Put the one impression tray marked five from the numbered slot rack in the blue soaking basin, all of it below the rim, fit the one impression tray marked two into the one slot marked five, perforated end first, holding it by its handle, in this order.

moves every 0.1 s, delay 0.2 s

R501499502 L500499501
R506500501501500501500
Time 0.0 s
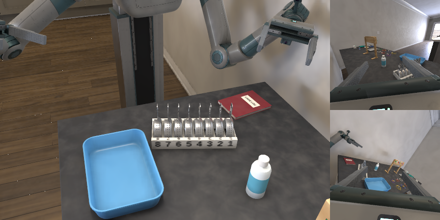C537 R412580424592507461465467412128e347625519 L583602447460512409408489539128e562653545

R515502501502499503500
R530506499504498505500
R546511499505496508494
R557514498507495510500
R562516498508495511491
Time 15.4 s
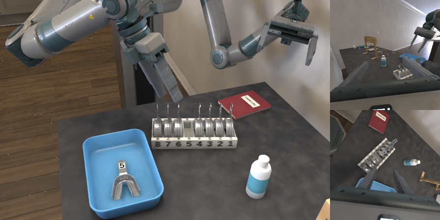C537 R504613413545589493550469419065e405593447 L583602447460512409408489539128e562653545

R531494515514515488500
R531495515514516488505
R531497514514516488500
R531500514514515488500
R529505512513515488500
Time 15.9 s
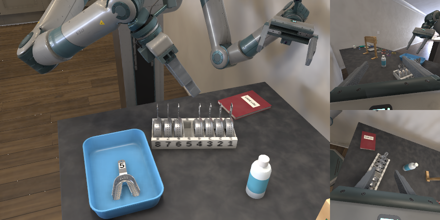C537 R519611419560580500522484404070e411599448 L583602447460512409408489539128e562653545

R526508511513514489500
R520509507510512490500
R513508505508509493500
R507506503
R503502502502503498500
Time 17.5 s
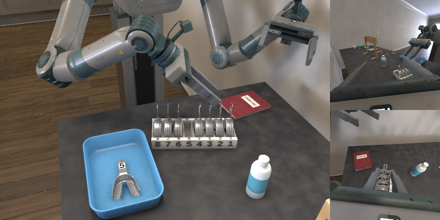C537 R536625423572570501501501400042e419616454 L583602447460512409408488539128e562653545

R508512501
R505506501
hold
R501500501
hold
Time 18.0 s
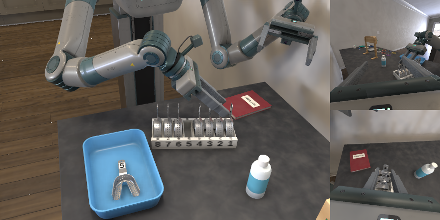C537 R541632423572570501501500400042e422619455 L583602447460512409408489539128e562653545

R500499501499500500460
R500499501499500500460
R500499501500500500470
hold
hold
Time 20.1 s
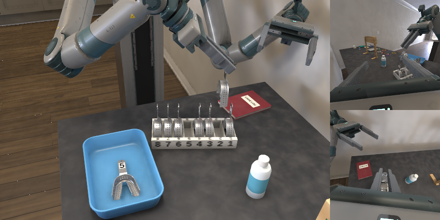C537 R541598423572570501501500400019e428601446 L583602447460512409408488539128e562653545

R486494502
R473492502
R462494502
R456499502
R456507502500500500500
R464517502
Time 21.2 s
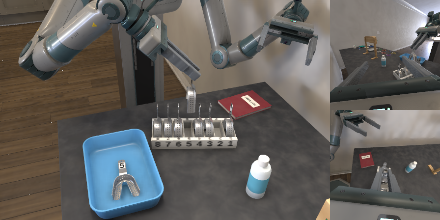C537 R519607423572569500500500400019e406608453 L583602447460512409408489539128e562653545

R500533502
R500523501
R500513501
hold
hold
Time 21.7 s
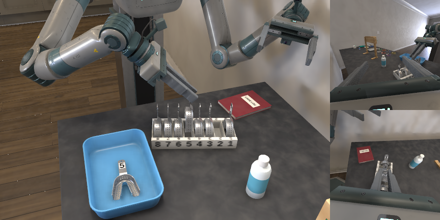C537 R518622423572569500500500400019e403615457 L583602447460512409408489539128e562653545

hold
hold
R500500502
R500503502
R500505501
R500505501
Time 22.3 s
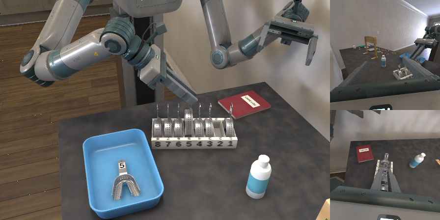C537 R518624423572569500500500400019e403616457 L583602447460512409408489539128e562653545

R500505501
R500505501
R500506501
R500505501
R500505502e499500500
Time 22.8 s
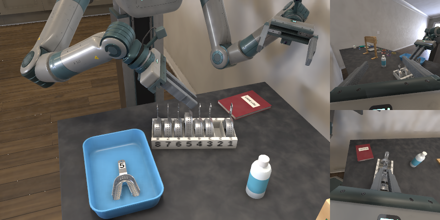C537 R518627423572569500500500400019e402617458 L583602447460512409408489539128e562653545

R501505502
R500505501
R500506501
R500506501
R500505502
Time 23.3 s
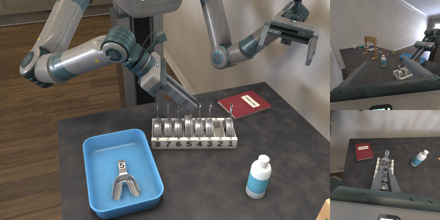C537 R518629423572569500500500400019e402618459 L583602447460512409408488539128e562653545

R500505502
R500505501
hold
hold
hold
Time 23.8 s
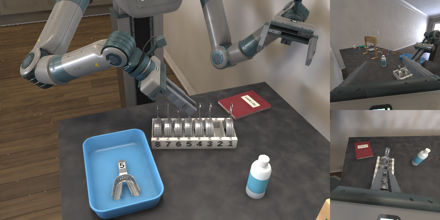C537 R518632423572569500500500400019e401619460 L583602447460512409408489539128e562653545

R501500502500500501523
hold
hold
hold
hold
hold
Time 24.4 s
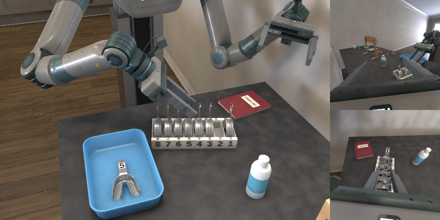C537 R518632423571570500500500400042e402619460 L583602447460512409408488539128e562653545

R497491501
R493481501
R486467501
R479456502499500500510
R473450502
R468448502500500500523
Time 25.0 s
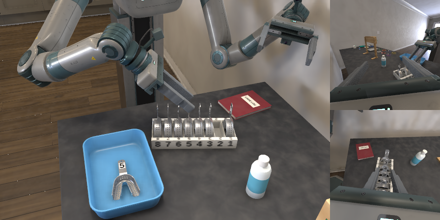C537 R513621423572570500500500400052e399614458 L583602447460512409408489539128e562653545

R466450502
R466453502500500500505
R471463502
R479473502
R488484502
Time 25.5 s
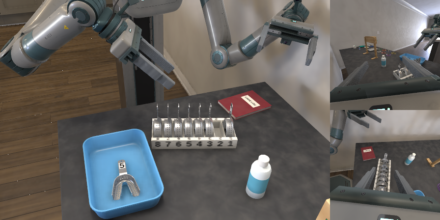C537 R500602423572570499500499400070e390603456 L583602447460512409408489539128e562653545

hold
hold
hold
hold
hold
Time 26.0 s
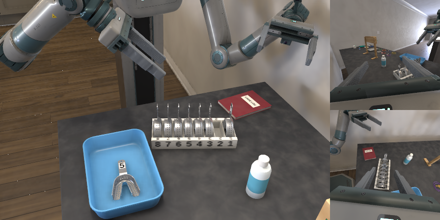C537 R497599423572570500500500400070e388601456 L583602447460512409408488539128e562653545

hold
hold
hold
hold
hold
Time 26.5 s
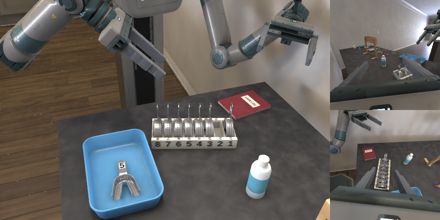C537 R497599423572570500500500400070e388601456 L583602447460512409408489539128e562653545

done
